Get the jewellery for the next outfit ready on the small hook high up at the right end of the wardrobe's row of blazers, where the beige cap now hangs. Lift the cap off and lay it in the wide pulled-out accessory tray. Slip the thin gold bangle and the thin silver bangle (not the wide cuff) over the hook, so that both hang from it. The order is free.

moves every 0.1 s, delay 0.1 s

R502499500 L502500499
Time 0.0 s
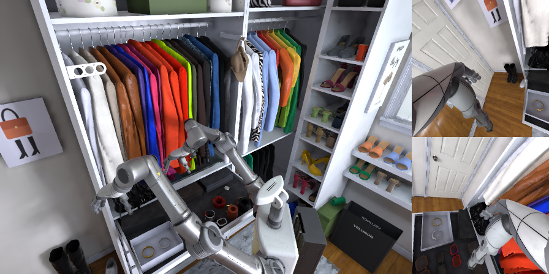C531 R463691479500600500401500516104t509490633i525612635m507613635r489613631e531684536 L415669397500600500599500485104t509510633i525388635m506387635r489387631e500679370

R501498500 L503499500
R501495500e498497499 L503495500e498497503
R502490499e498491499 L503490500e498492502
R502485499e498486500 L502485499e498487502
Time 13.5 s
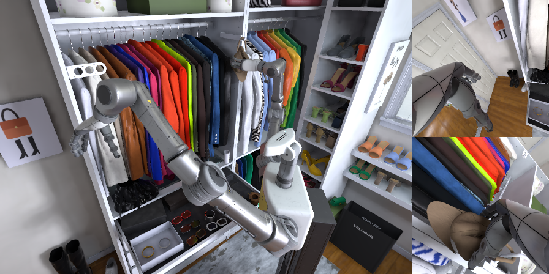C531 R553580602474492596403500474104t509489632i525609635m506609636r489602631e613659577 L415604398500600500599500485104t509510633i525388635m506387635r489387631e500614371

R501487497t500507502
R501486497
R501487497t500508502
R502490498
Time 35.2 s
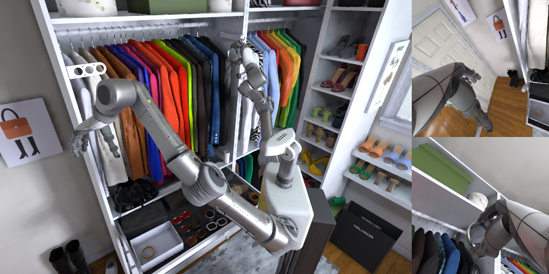C531 R540560569452510587514403519061t512510634i525586635m506588635r489583631e592641575 L415604398500600500599500485104t509510633i525388635m506387635r489387631e500613370

R538473511503515510500t499515499
R523480514501510507500t499515499i500493500
R510488516501506504500t499515499
R503493515t499515499
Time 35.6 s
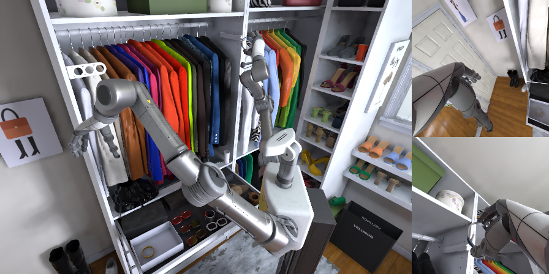C531 R557548577472501596532406510061t512510634i525586635m506588635r489583631e591639574 L415604398500600500599500485104t509510633i525388635m506387635r489387631e500614370

R500497508t499515499
Rt499515499
Rt499515499
R502498496t499515499
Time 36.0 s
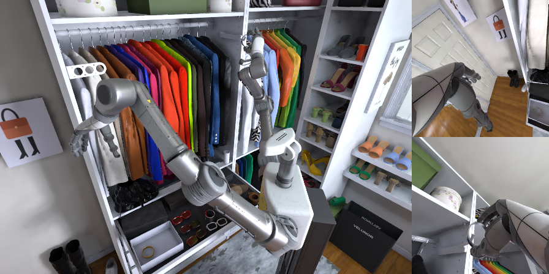C531 R557547581473500596533406509061t512510634i525586636m507588635r489583631e592640575 L415604398500600500599500485104t509510633i525388635m506387635r489387631e500614370

Rt499515499
Rt499515499
R501499498t499515499
R502499496t499515499
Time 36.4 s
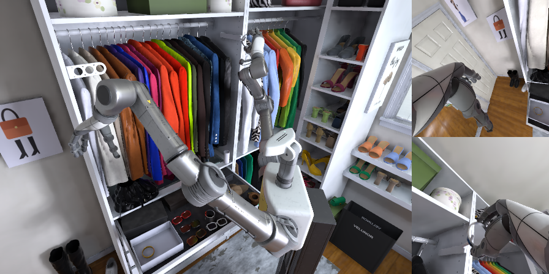C531 R557547580473500596533406509061t512510634i525586636m507588635r489583631e592640575 L415604398500600500599500485104t509510633i525388635m506387635r489387631e500614370

Rt499515499
Rt499515499
Rt499515499
Rt499515499i498492499
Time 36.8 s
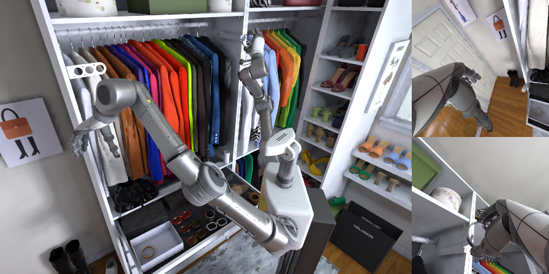C531 R557547580473500596533406509061t512510634i525586636m507588635r489583631e592639574 L415604398500600500599500485104t509510633i525388635m506387635r489387631e500614370

R501499500t499515499
R500498508t499515499
R499498516t499515499
R499498522t499514499r500499500
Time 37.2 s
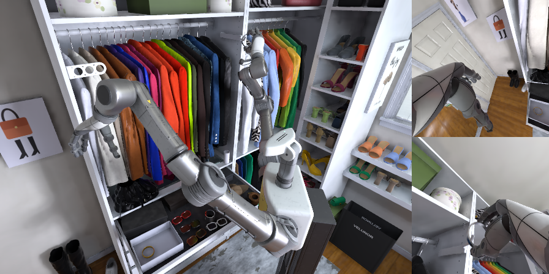C531 R557546581473500596533406509061t512510634i525586636m507588635r489583631e592640575 L415604398500600500599500485104t509510633i525388635m506387635r489387631e500614370

R498499523500501500500t499514499
R496500524t499515499
R495501523t499515499
R495503521t499515499
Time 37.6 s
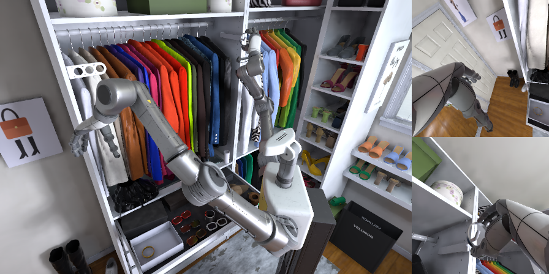C531 R555547593474501597533406509061t512510634i525586636m506588635r489583631e594644576 L415604398500600500599500485104t509510633i525388635m506387635r489387631e500614370

R496505519t499515499
R498508514t499515499
R500509508t499515499
R501509502t499514499
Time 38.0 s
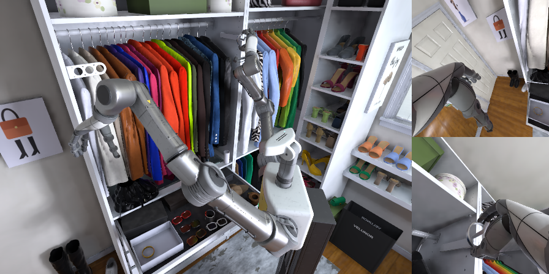C531 R552550601474500597533406509061t512510634i525586636m506588635r489583631e596648578 L415604398500600500599500485104t509510633i525388635m506387635r489387631e500614370

R501508498t499515499
R501507497t499515499
R501505498t499510499i500495499m500497499
Rt500502500i500499500m500499500r500499500
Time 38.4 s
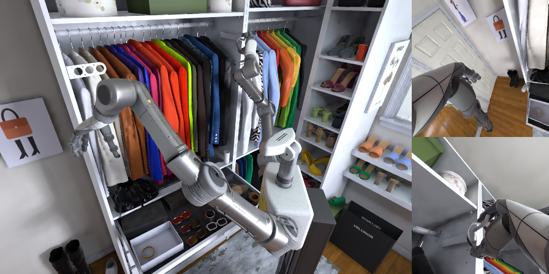C531 R552553601474500597533406509061t512510634i525587635m506589635r489583631e598650578 L415604398500600500599500485104t509510633i525388635m506387635r489387631e500613370

Rt500499500i500499500m500501500r500501500
Rt500499500i499500500
Rt500499500i499500500m500501500r500502500
R502500498t500499500m500501500
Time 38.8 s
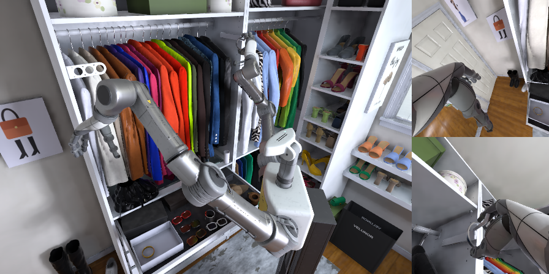C531 R552554602474501597532406509065t512508634i525589635m507590635r489584631e598651578 L415604398500600500599500485104t509510633i525388635m506387635r489387631e500614370

R502500498t499496500i500502501m500503500r500504500
Rt499493500i500508501m500507500r500510500
Rt499492500i500513500m500510500r500516500
Rt499491500i499515499m500511500r500516500
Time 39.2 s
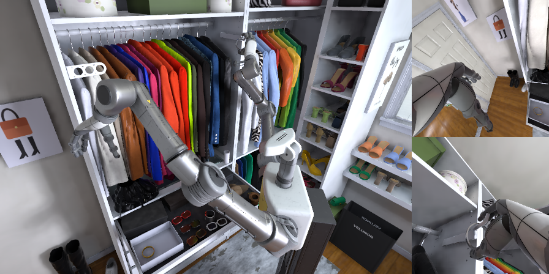C531 R552554601474501597532406509073t511504634i525594636m507593635r489589631e598651578 L415604398500600500599500485104t509510633i525388635m506387635r489387631e500614370

Rt499495500i499511499
Rt500499500i499507499
Ri500502500
Ri500499500
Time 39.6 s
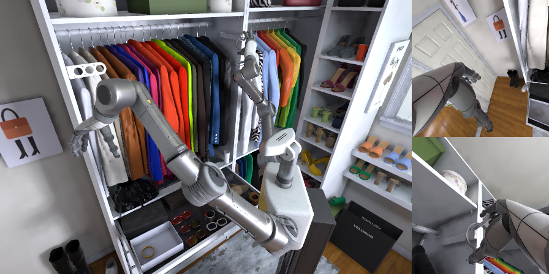C531 R552554602474500597532406509094t510497634i524611635m507604635r489604631e598651578 L415604398500600500599500485104t509510633i525388635m506387635r489387631e500614370

Ri500497500
Ri500496501
Ri500496501
Ri501496501
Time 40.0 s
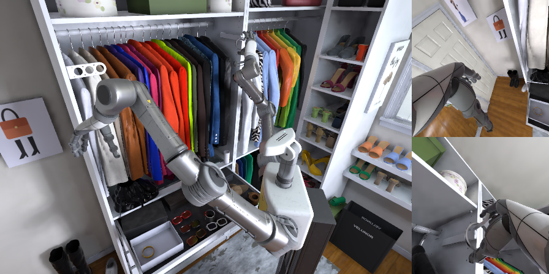C531 R552554602474500597532406509092t510498634i524608635m507604635r489604631e598651578 L415604398500600500599500485104t509510633i525388635m506387635r489387631e500614370

hold
Ri500497500
R502499496i500498500
R504499488
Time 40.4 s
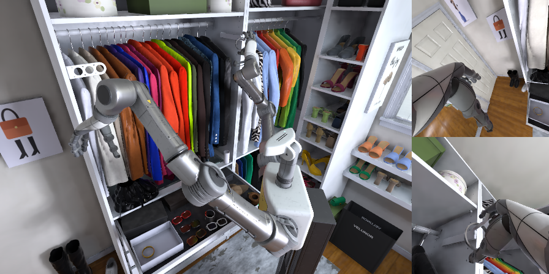C531 R552554602474500597533406509090t510498634i525605636m507604635r489604631e598651578 L415604398500600500599500485104t509510633i525388635m506387635r489387631e500614370

R507499477
R510498465501499501500
R510498459i500501500
R505500456500498499500
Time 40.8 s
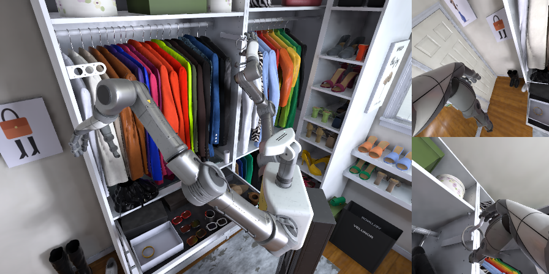C531 R555554592473499596533406509089t510498634i525603636m507604635r489604631e596648578 L415604398500600500599500485104t509510633i525388635m506387635r489387631e500614370

R494503457501495497500
R472510465502488494500
R451516474503482491500
R440520477504479489500
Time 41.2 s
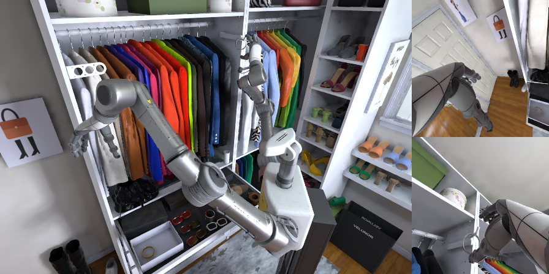C531 R550556577465499594528405509090t510498634i525604635m507604635r489605631e594646577 L415604397500600500599500485104t509510633i525388635m506387635r489387631e500614370

R437523476504477489500t500501500i500499500m500498500r500499500
R437524473504476488500i500499500m500499500r500497500
R439524469503476488500t500505501i500497501m500499500
R441525465502476488500t500501500i500499500m500499500r500499500e498499500
